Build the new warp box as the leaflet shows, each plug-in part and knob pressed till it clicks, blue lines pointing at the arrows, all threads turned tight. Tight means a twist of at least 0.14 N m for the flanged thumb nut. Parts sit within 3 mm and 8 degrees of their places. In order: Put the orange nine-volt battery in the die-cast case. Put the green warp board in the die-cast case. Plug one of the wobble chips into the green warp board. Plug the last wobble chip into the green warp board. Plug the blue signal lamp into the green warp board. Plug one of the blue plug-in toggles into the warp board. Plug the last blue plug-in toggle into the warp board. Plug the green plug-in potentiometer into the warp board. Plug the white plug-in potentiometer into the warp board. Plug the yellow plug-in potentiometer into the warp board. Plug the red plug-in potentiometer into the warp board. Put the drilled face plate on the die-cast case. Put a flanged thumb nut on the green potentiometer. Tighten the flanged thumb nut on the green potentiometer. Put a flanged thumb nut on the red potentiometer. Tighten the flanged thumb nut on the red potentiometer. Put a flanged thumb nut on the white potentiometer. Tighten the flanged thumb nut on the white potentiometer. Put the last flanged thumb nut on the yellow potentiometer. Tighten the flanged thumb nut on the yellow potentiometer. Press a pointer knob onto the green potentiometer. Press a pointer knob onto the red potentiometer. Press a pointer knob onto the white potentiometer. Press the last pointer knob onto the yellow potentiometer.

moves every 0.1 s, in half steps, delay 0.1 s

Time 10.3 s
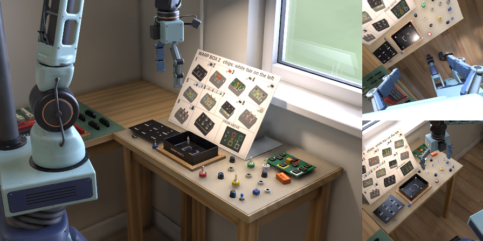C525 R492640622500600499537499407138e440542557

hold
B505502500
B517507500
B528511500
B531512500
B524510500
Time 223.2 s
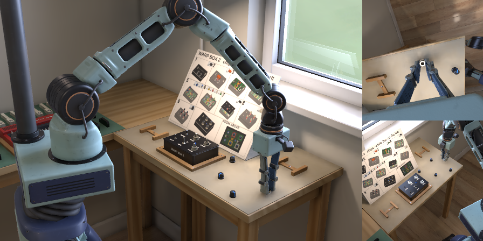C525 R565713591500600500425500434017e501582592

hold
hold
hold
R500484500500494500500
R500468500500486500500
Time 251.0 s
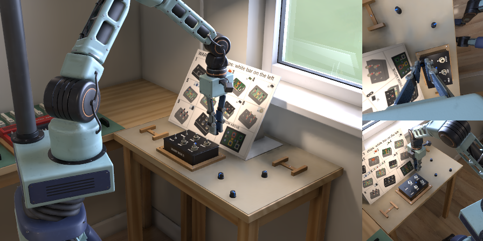C525 R526690644501600500423501436016e462567614

R487522506
hold
hold
hold
hold
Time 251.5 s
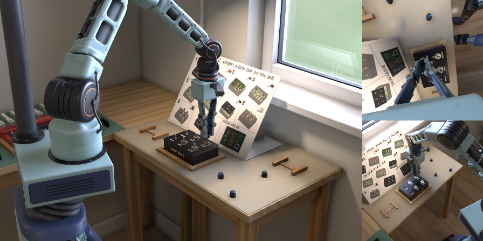C525 R522694646500600500423500436016e461568615

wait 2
R500500498
hold
R500502498
hold
R500504500
R500508500
R500512500
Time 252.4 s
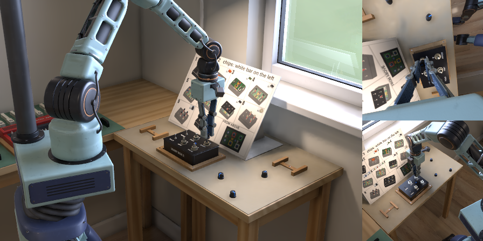C525 R522694645500600500423500436016e461568615

R500512500
R500512500
R500510500
hold
hold
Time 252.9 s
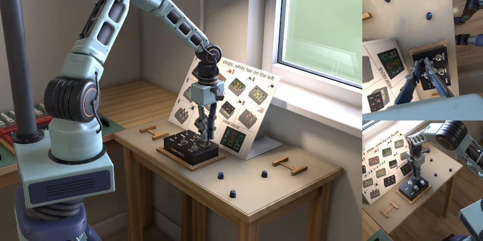C525 R522697645500600500423500436016e462569616

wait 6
R500508500
R500516500
R500524500
R500530500
hold
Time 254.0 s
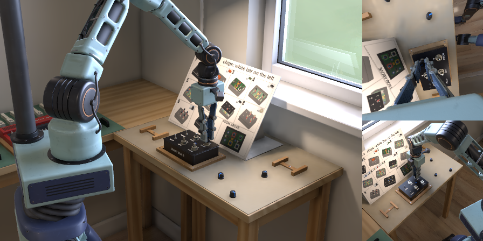C525 R522697645500600501423501436016e463569616

hold
R500520500
R500514500
R500508500
R500506500500500500510
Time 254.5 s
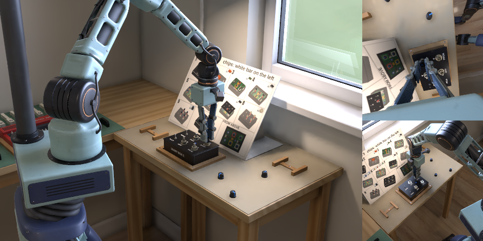C525 R522698646500600500423500436016e462569616

R500504500500500500508
R500502500
hold
hold
hold
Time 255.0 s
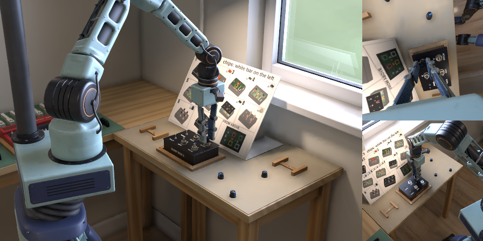C525 R522698645500600500423500436024e462569616

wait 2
R502482498
R507464495500500500504
R532456478
R559460459
R582476444
